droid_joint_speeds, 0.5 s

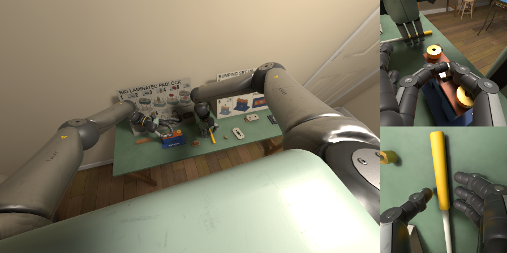R joints 78 27 -116 83 -76 -8 65, 466 -259 874, -15 -28 -95, 7 96 -29, 32, tips 0 -26 145, 23 23 147, 0 24 146, -23 22 145. L joints 67 8 -112 35 -56 78 89, 489 -16 956, -52 -80 -30, -83 55 -2, 0, tips 0 13 144, 23 -77 145, 0 -1 143, -23 -78 145. Torso joints 888. Base. Head -16 58. Camera 117 -23 1600, 50 -15 -85, -28 -96 0

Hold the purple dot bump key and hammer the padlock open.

[0.09, 0.01, -0.07, 0.08, 0.01, 0.06, 0.06, 0.75, 0.000, 0.000, 0.000, 0.000, 0.000, 0.000, 0.000, 0.000, 0.000, 0.000, -0.014, -0.001, 0.00, 0.00, 0.01, 0.01, -0.01, -0.01, -0.01, 1.00, 0.000, 0.000, 0.000, 0.000, 0.000, 0.000, 0.000, 0.000, 0.000, 0.000, 0.000, 0.000, -0.001, 0.000, 0.000, 0.000, 0.00, 0.00]
